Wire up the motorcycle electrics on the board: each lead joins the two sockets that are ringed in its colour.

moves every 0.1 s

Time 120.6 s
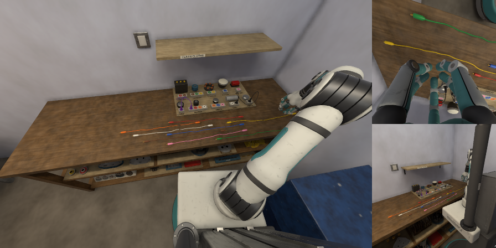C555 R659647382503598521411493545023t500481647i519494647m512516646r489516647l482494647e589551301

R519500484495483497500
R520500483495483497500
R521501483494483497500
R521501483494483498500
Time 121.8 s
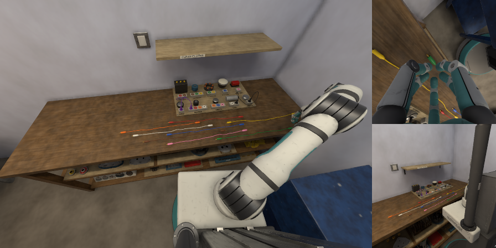C555 R680663366497600500401497483023t500481647i519494647m512516646r489516647l482494647e605569306

hold
hold
hold
Rt500489500i502499500m501502501r498502500l497499500
Rt500488500
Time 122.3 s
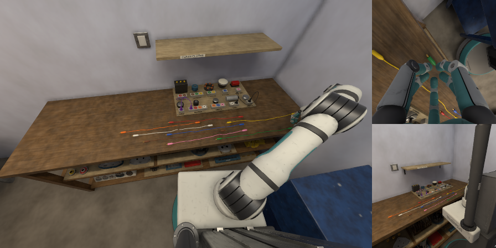C555 R680663366497600500401497483024t500479647i519494647m512516646r489516647l481494647e605569306

Rt500487500
Rt500490500i501500500
Rt500494500
hold
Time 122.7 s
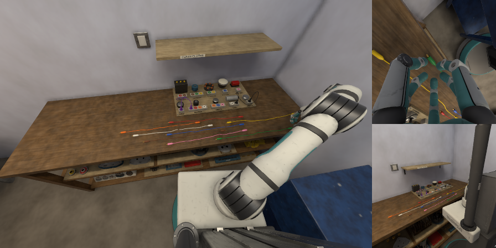C555 R680663366497600500401497483036t500465647i521493647m513517647r487518647l479493647e605569306

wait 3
Ri496501500l504501500
hold
Ri497501500
hold
hold
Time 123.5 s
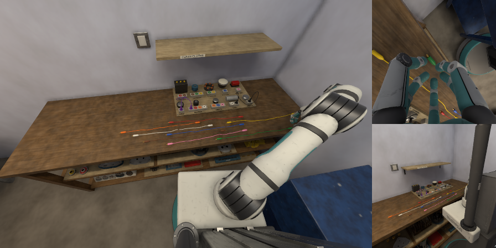C555 R680663366497600500401497483037t500463647i518494647m513517647r487518647l483494647e605569306

hold
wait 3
R498505500
R497511501
R496515501
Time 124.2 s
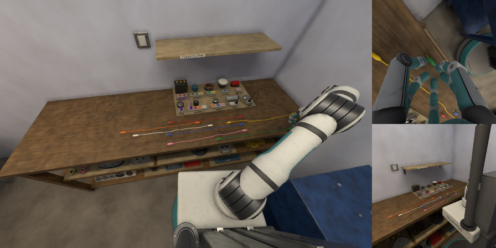C555 R680667367497600500401497483037t500463647i518494647m513517647r487518647l483494647e606570306

R496516501
R496515500
R498513500
R499510499
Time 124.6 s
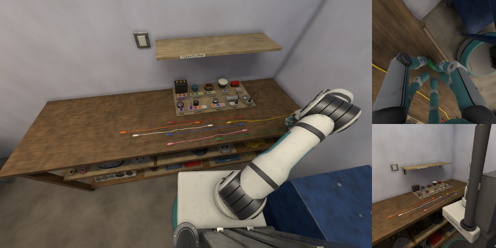C555 R679673367497600500401497483037t500463647i518494647m513517647r487518647l483494647e606572308

R499509499
R499506499
R500504499
R500503499
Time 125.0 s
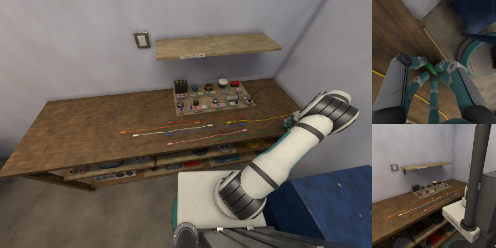C555 R679676367497600500401497483037t500463647i518494647m513517647r487518647l483494647e607574308

R499503499
Rt500500499
Rt500501499
Rt500501499
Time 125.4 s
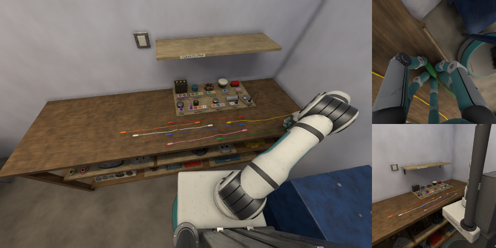C555 R679677367498600500401498483037t500464646i518494647m513517647r487518647l483494647e607574308

Rt500502499
hold
Rt500499501m499499500r501499500
Rt500500501i497501500m498497500r502497500l503501500
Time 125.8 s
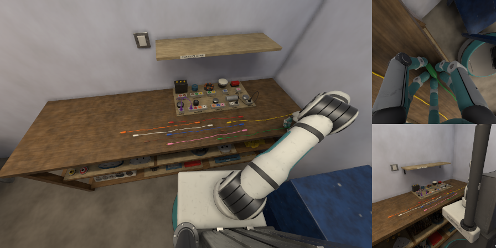C555 R679677367498600500401498483036t500465645i518494647m513517647r487518647l483494647e607574308

Rt500500502
Rt500500502i497501500m498497500r502497500l503501500
Ri497501500m498497500r502497500l503501500
Rt500498501i497501500m497497500r502497500l503501500
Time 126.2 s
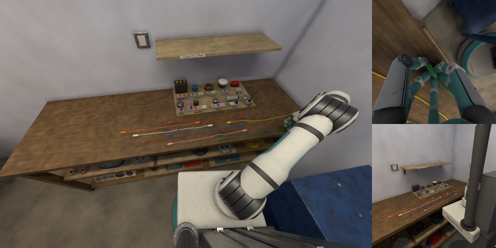C555 R679677367498600500401498483031t500465647i515495647m510514647r489515647l486495647e607574308

Rt500497500i497501500r502497500l503501500
Rt500497498i497501499l503501499
Rt500495498i497501499l503501499
Ri496501499
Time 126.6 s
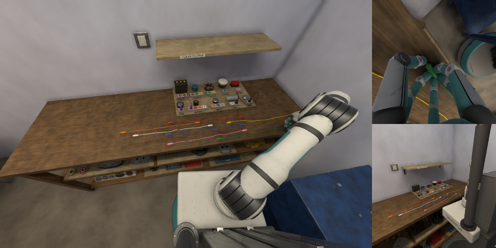C555 R679677367497600500401497483030t500461646i513496647m508512647r491512647l488496647e607574308

Rt500500499l503501500
Rt500503501
Ri496501499
Rm500499499r501499499
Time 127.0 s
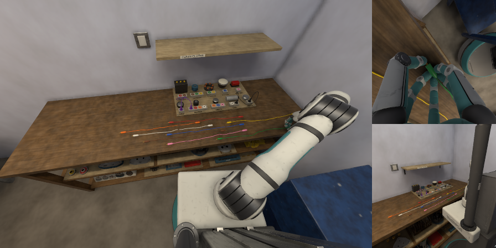C555 R679677367497600500401498483029t500462646i512496648m508512647r491512647l488496648e607574308

R499497499
R499494499
R499491499
R499489499
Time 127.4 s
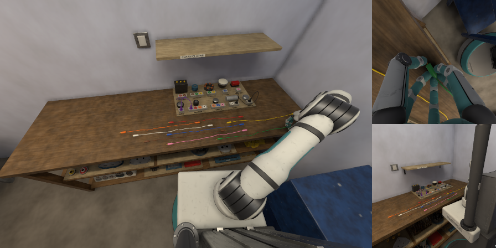C555 R679675367497600500401497483028t500463647i512496648m509512647r491512647l488496648e607573308

R499487499
R500485499
R500488500
hold
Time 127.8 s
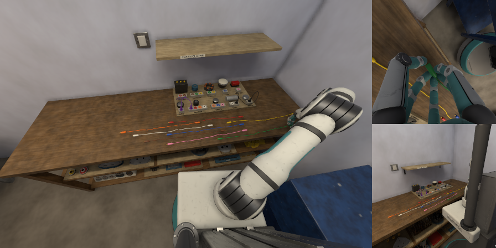C555 R679670367497600500401498483028t500463647i512496648m508512647r491512647l487496649e606571307

hold
R499499499
hold
Rt500503500i495501498l505501498
Rt500504502l506501497
Rl507501497
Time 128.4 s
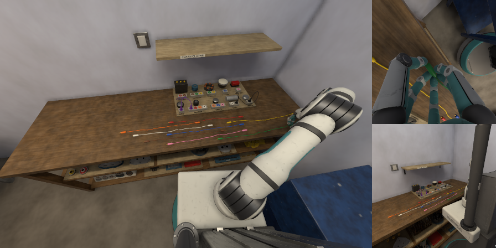C555 R679670367497600500401497483027t500465647i512497648m508512647r491512647l488497649e606571307

Rt500504502i494501498l507500497
Rt500504502l508500497
Rt500504502i492500497
Rt500504501i491500496l509499496
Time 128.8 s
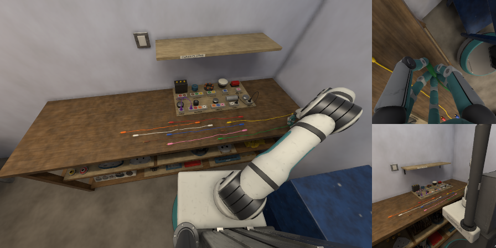C555 R679670367497600500401497483025t500468651i512497649m508512647r492512646l488497649e606571307

hold
hold
hold
Rt500515494i495500497l506501497
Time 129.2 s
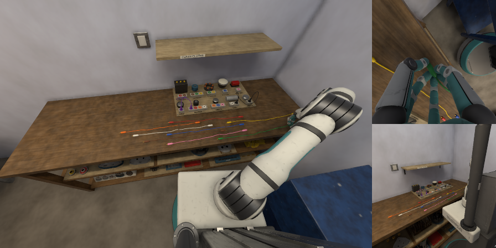C555 R679670367497600500401497483024t500468651i512497649m508512647r492512646l488497649e606571307

Ri493500497l508501496
Rt500516494i492500496
Rt500514493l509500496
Rt500512494i491499496l509499496
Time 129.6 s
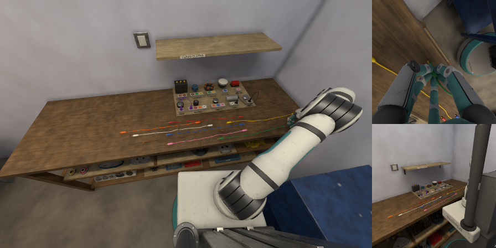C555 R679670367497600500401497483012t500486644i512497649m508512647r492512646l488497648e606571307

Rt500509496i491498496l509498496
hold
hold
hold
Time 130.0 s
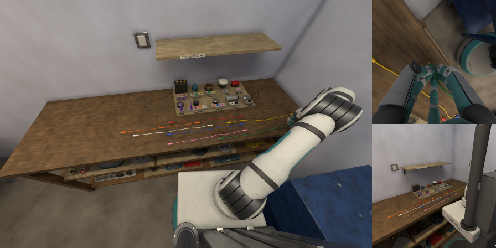C555 R679670367497600500401497483011t500489644i512497649m508512647r492512646l489497649e606571307

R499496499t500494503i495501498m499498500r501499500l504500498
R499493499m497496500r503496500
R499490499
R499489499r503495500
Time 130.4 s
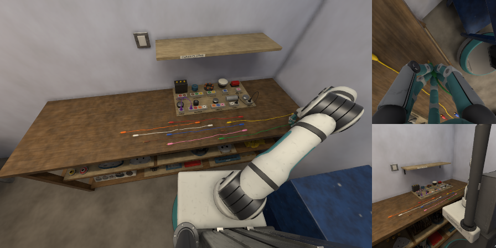C555 R679668367497600500401497483012t500483646i512497649m508510648r493510647l488496649e606570307

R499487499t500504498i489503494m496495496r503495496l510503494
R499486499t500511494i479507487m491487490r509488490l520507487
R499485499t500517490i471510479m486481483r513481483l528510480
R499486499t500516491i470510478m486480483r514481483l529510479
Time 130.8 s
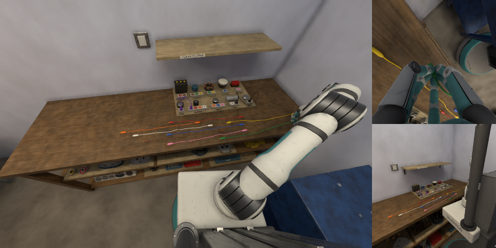C555 R679662367498600500401498483006t500487644i511497649m506508646r494508646l489497648e605568306

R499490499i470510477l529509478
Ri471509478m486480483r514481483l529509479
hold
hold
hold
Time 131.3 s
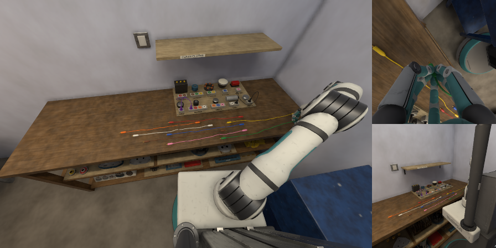C555 R679661367497600500401497483006t500487645i511497648m506508646r494509646l489497648e604568306

R497487500500501499500t500512493i473509480m487482485r512482485l527508481
R492476503501503499500t500511494i474508482m488483487r511484487l525507483
R479474511503505499500t500510494i475508483m489484487l524507484
R465481518503508499500i476507484m489485488r510485488l523507484
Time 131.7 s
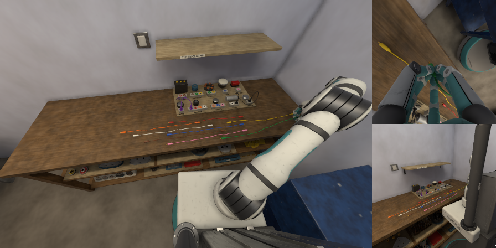C555 R676655368498600501401499486006t500487645i511497649m506508646r494509646l489497648e600563305

R456488523504512500500t500509495r510486489l523507485
R454493525504514501500i477507485m490486489l522507485
R454495525505516501500r509486489l522507486
R455495524505517501500r509487490
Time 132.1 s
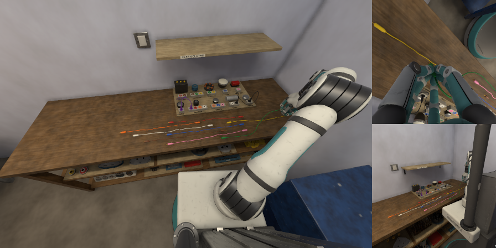C555 R658650379499600507400499504006t500487645i511497649m506508646r494509646l489497648e590554305

R457495522506518502500l522506486
R460495520506518502500i478507486m490487490
R463495519506518503500
R465496519506517503500
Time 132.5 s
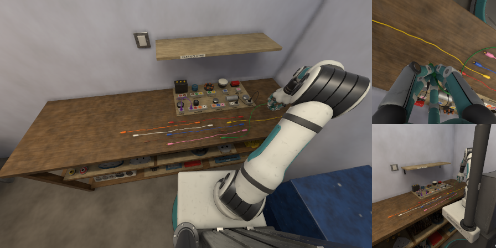C555 R639648390500599516406495534007t500487645i511497649m506509646r494509646l489497648e581548304

R466497518506517503500
R466496518507518504500
R467496517507517504500
R467496517506517505500
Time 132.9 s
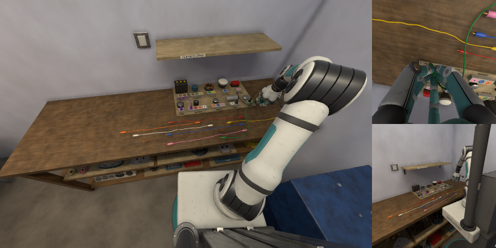C555 R626648397500597524417487554007t500487645i511497649m506509646r494509646l489497648e574545303

R467496517506517505500
R468496517506517506500
R468496517507517506500
R467496517507516506500
